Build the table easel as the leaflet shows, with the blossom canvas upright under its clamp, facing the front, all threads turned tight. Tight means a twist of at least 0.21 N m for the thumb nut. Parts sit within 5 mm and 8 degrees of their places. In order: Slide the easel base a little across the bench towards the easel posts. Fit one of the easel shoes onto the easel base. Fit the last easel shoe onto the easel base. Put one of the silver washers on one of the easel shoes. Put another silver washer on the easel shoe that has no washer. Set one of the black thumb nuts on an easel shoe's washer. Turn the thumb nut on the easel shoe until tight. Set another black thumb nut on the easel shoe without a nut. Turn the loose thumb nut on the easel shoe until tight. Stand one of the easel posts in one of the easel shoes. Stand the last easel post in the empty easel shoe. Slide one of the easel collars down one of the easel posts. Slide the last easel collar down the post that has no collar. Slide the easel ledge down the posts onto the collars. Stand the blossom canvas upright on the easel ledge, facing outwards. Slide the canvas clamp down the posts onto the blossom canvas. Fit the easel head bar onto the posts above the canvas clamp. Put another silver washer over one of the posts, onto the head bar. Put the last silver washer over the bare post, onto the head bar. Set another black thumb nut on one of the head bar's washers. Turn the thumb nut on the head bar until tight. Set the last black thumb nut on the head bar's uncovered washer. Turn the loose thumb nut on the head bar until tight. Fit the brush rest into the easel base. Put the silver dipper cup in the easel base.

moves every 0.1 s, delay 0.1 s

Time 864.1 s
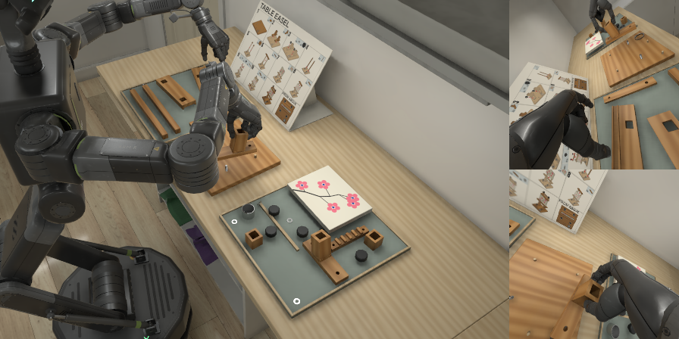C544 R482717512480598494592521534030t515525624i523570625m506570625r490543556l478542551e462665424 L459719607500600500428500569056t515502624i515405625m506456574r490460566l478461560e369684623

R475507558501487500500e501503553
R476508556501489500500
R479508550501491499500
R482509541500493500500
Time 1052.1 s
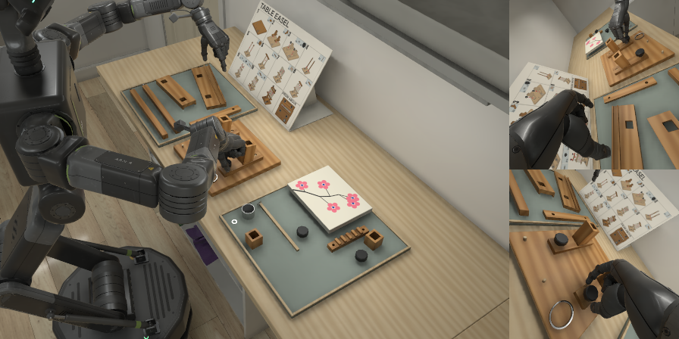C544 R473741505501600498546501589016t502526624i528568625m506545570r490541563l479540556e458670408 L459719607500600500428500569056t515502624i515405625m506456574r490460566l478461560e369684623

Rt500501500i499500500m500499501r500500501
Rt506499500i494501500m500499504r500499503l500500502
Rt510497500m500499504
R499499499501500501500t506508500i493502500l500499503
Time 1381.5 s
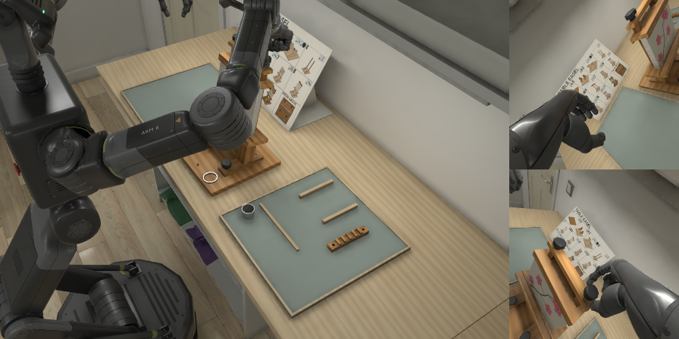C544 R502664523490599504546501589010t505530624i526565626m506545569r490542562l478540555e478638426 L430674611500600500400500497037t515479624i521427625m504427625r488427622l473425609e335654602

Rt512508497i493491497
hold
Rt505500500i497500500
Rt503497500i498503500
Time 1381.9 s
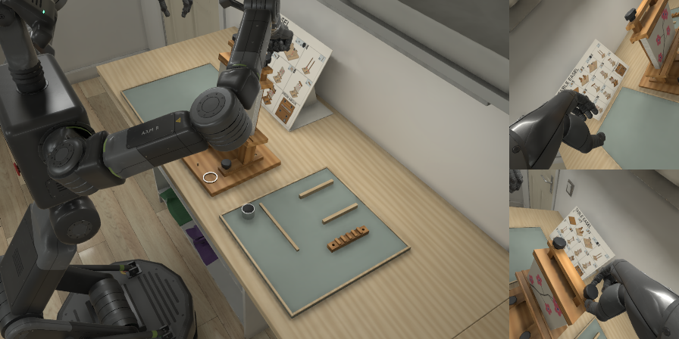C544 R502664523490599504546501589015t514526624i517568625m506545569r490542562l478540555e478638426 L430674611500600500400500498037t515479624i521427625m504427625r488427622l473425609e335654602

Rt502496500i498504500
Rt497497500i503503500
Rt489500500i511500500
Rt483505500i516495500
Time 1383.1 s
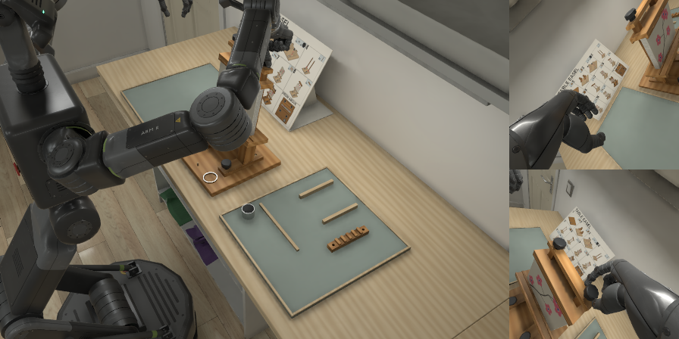C544 R502664523490599504546501589004t500534624i531561625m506545569r490542562l478540555e477638426 L430674611500600500400500497037t515479624i521427625m504427625r488427622l473425609e335654602

Rt511505498i492494497
Rt513505498i492494497
Rt513507498i492493497
Rt513508498i493492498
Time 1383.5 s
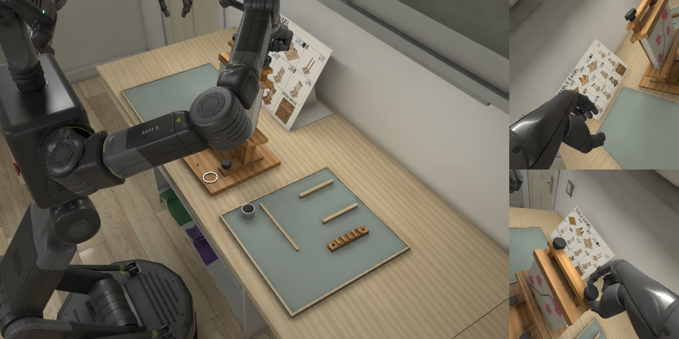C544 R502664523490599504546501589011t506529624i524566626m506545569r490542562l478540555e478638426 L430674611500600500400500497037t515479624i521427625m504427625r488427622l473425609e335654602

Rt511509497i494490497
hold
R499499499t504498500i498501500
Rt502495500i499504500
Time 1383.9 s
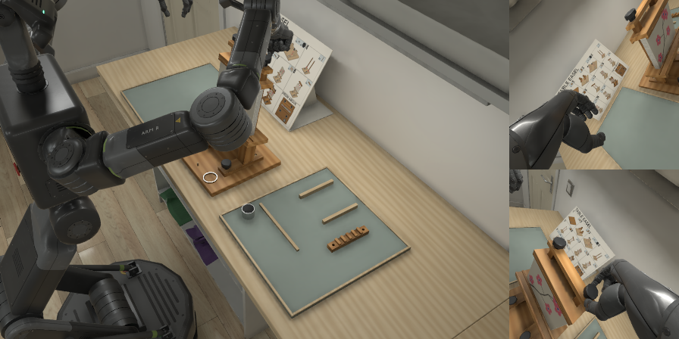C544 R502664523490599504546501589015t516527624i515568625m506545569r490542562l478540555e477638426 L430674611500600500400500498037t515479624i521427625m504427625r488427622l473425609e335654602

Rt499496500i501504500
Rt492498500i507502500
Rt484503500i514497500
Rt482508500i517493500
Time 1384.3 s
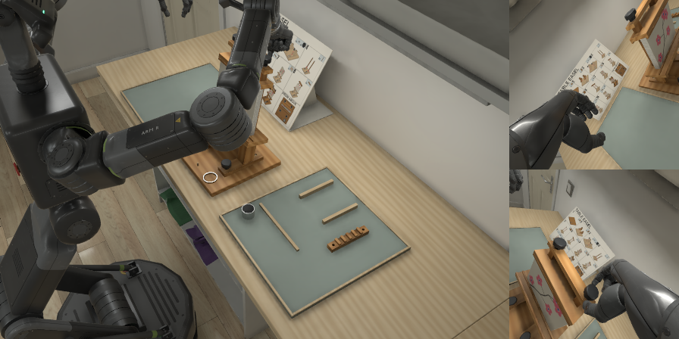C544 R501664523490599504546501589021t515522624i517572626m506545569r490542562l478540555e478638426 L430674611500600500400500497037t515479624i521427625m504427625r488427622l473425609e335654602

Rt488509500i512491500
Rt497509500i503491499
Rt505510499i496490498
Rt508510499i493490497
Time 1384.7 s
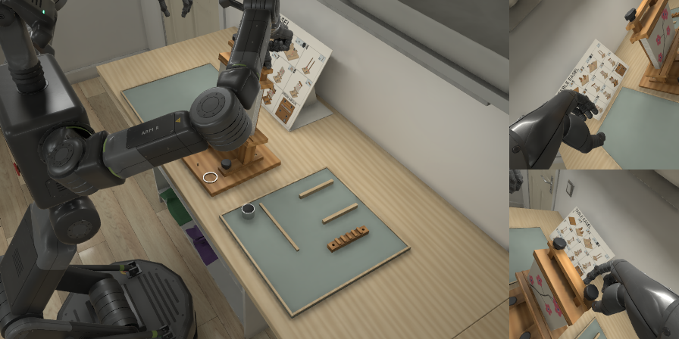C544 R502664523490599504546501589008t498531624i534563626m506545569r490542562l478540555e478638426 L430674611500600500400500497037t515479624i521427625m504427625r488427622l473425609e335654602

Rt509506500i495493498
Rt509505500i495494498
Rt510505500i494494498
Rt511505499i493495498
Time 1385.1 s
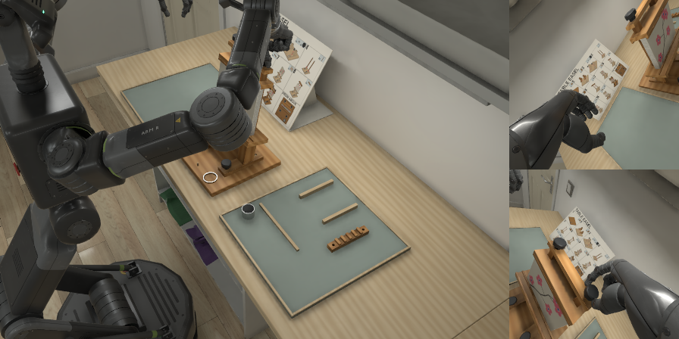C544 R501664523490599504546501589005t501533624i531561625m506545569r490542562l478540555e478638426 L430674611500600500400500497037t515479624i521427625m504427625r488427622l473425609e335654602

Rt512505498i492494497
Rt513506498i491493497
Rt513507497i492492497
Rt512509497i493491497
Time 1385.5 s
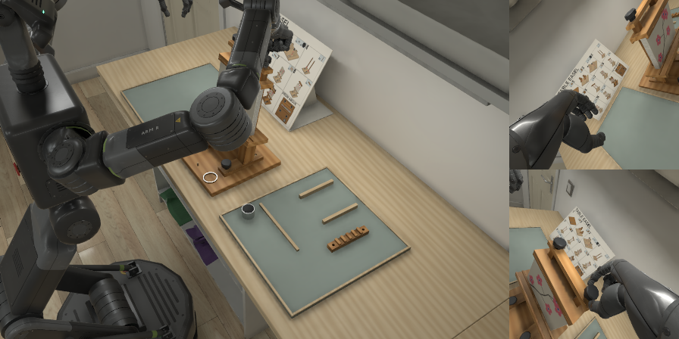C544 R502664523490599504546501589013t507528624i523566626m506545569r490542562l478540555e478638426 L430674611500600500400500497037t515479624i521427625m504427625r488427622l473425609e335654602

Rt510510497
Rt505500500i497501500
Rt503497500i499504500
Rt501496500i499504500
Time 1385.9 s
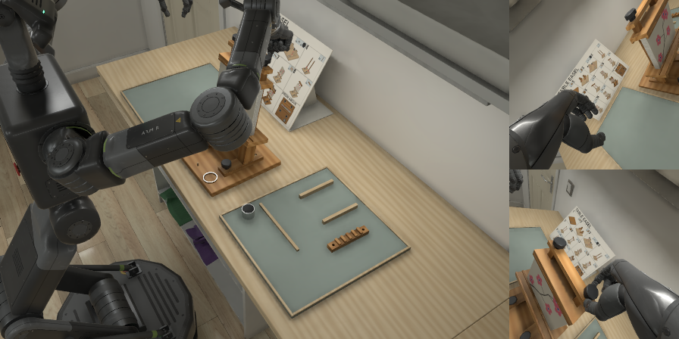C544 R502664523490599504546501589015t516526624i515568625m506545569r490542562l478540555e478638426 L430674611500600500400500497037t515479624i521427625m504427625r488427622l473425609e335654602

Rt495497500i504503500
Rt487501500i512499500
Rt482506500i517494500
Rt485508500i515492500
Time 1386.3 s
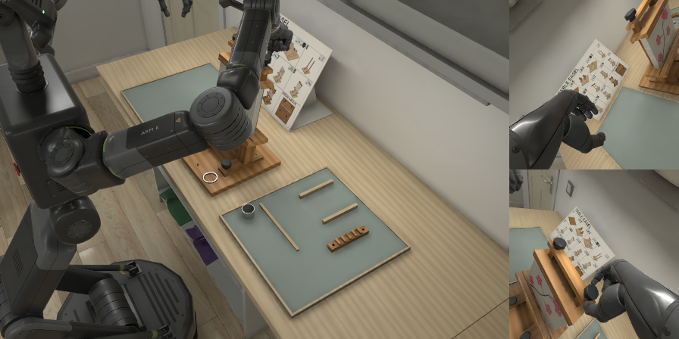C544 R501664523490599504546501589021t512523624i520572626m506545569r490542562l478540555e478638426 L430674611500600500400500497037t515479624i521427625m504427625r488427622l473425609e335654602

Rt493509500i506491499
Rt502510499i498491498
Rt508511499i494489498
Rt509507500
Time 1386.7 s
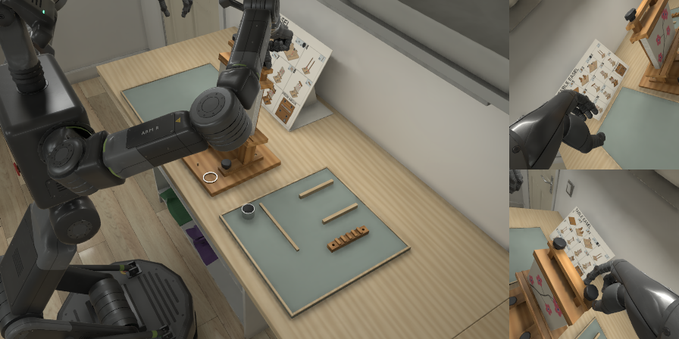C544 R501664523490599504546501589006t498533624i532561625m506545569r490542562l478540555e477638426 L430674611500600500400500497037t515479624i521427625m504427625r488427622l473425609e335654602

Rt509505500i495493498
Rt509505499i494494497
Rt510505498i492495497
Rt512505498i492494497
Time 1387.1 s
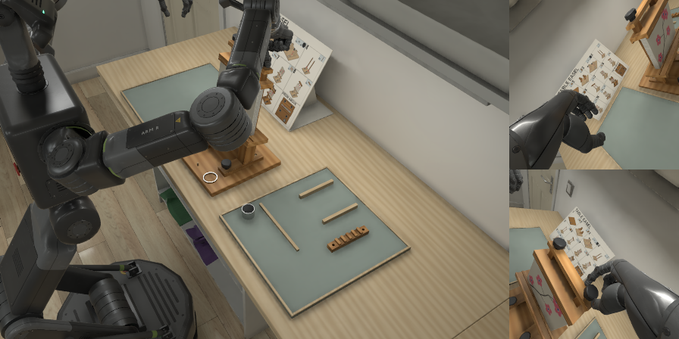C544 R502664523490599504546501589006t501532624i530562625m506545569r490542562l478540555e477638426 L430674611500600500400500497037t515479624i521427625m504427625r488427622l473425609e335654602

Rt513506498i492494497
Rt512507498i492493497
Rt512509498i493492498
Rt510510498i495490498
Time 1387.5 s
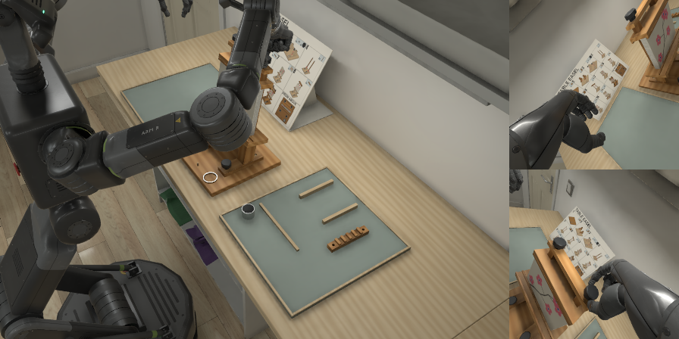C544 R502664523490599504546501589014t509528624i521567625m506545569r490542562l478540555e478638426 L430674611500600500400500497037t515479624i521427625m504427625r488427622l473425609e335654602

Rt506500500i496500500
Rt504497500i498502500
Rt503495500i499504500
Rt498497499i502503499
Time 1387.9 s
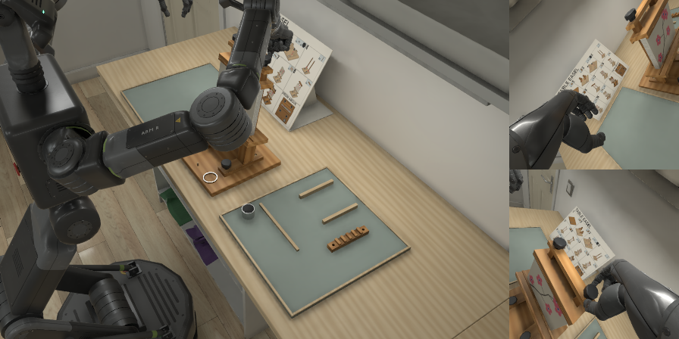C544 R502664523490599504546501589017t517525624i515570626m506545569r490542562l478540555e477638426 L430674611500600500400500497037t515479624i521427625m504427625r488427622l473425609e335654602

Rt490499499i509501499
Rt483504500i515496500
Rt482508500i516492500
Rt490509500i510491500
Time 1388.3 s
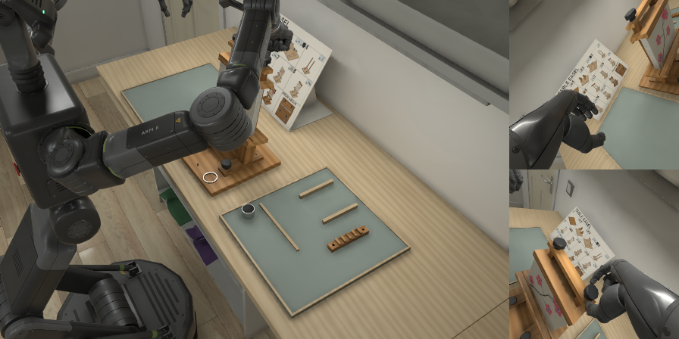C544 R501664523490599504546501589020t508523624i524571625m506545569r490542562l478540555e478638426 L430674611500600500400500497037t515479624i521427625m504427625r488427622l473425609e335654602

Rt499510500i501491499
Rt506510499i495490498
Rt508510499i493490498
Rt509506500i495493498
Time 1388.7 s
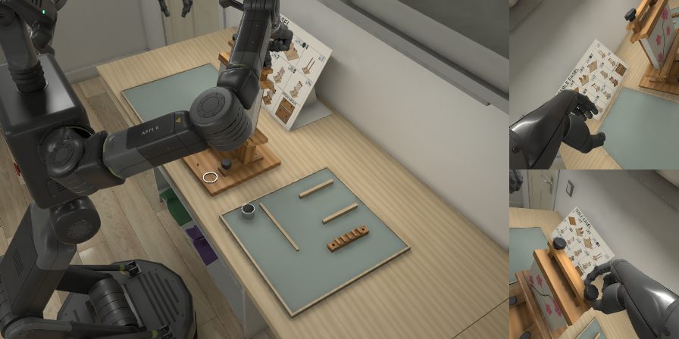C544 R501664523490599504546501589005t499533624i532561625m506545569r490542562l478540555e477638426 L430674611500600500400500497037t515479624i521427625m504427625r488427622l473425609e335654602

Rt509505500i494494498
Rt510504499
R500500498t512505498i493494497
Rt512505498i492494497
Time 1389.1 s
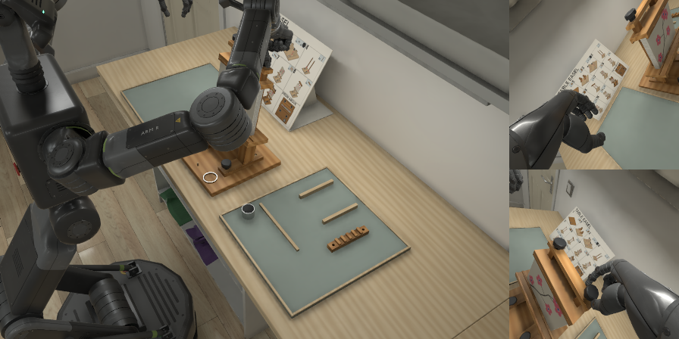C544 R501664523490599504546501589007t502532624i529563626m506545569r490542562l478540555e477638426 L430674611500600500400500497037t515479624i521427625m504427625r488427622l473425609e335654602

Rt513507498i491494497
Rt512508498i492492497
Rt511509498i494491498
Rt509510498
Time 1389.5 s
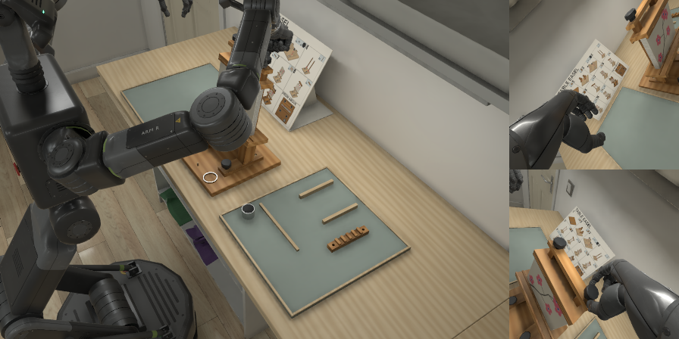C544 R502664523490599504546501589014t511527624i519568625m506545569r490542562l478540555e478638426 L430674611500600500400500497037t515479624i521427625m504427625r488427622l473425609e335654602

Rt505498500i498501500
Rt502495500i498504500
Rt500495500i499504500
Rt494498500i506502500
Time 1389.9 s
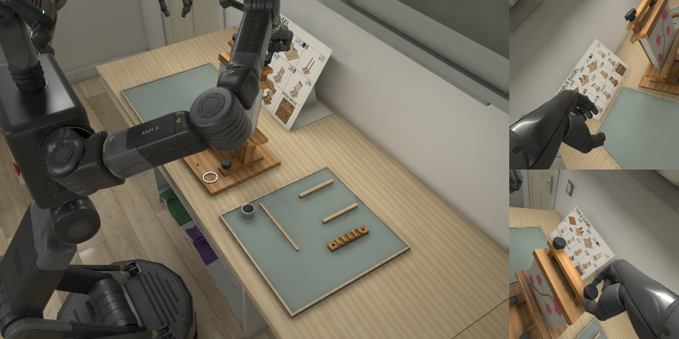C544 R502664523490599504546501589018t517525624i515570626m506545569r490542562l478540555e478638426 L430674611500600500400500497037t515479624i521427625m504427625r488427622l473425609e335654602

Rt486502500i513498500
Rt482507499i517493499
Rt486509499i513491499
Rt495509500i505491499
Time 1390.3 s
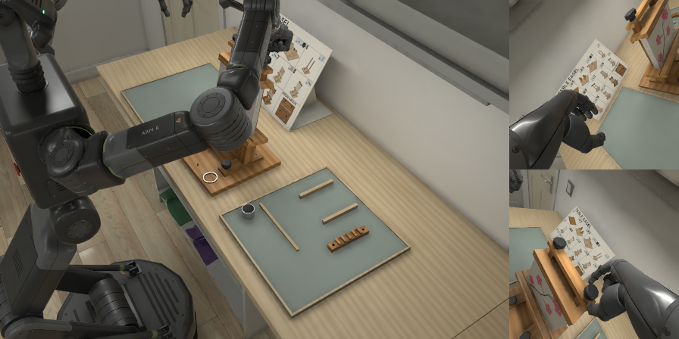C544 R502664523490599504546501589020t507523624i524571626m506545569r490542562l478540555e478638426 L430674611500600500400500497037t515479624i521427625m504427625r488427622l473425609e335654602

Rt503510500i497491499
Rt508511499i494490498
Rt509506500i494492498
Rt509505500i495493498
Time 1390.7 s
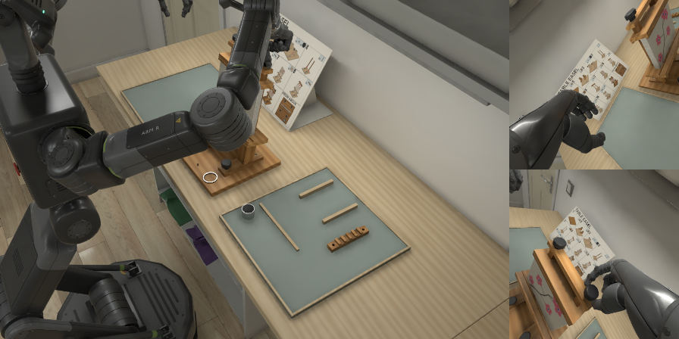C544 R502664523490599504546501589004t499534624i532561625m506545569r490542562l478540555e478638426 L430674611500600500400500497037t515479624i521427625m504427625r488427622l473425609e335654602

Rt510504500i494494498
Rt511505499i493494498
Rt512505498i492494497
Rt513506498i492494497
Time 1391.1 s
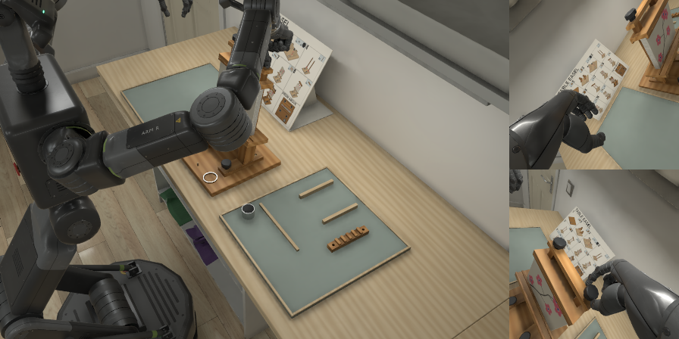C544 R502664523490599504546501589008t503531624i528563626m506545569r490542562l478540555e478638426 L430674611500600500400500497037t515479624i521427625m504427625r488427622l473425609e335654602

Rt513507498i492492497
Rt512509497i493491497
Rt510510497
Rt505500500i496500500
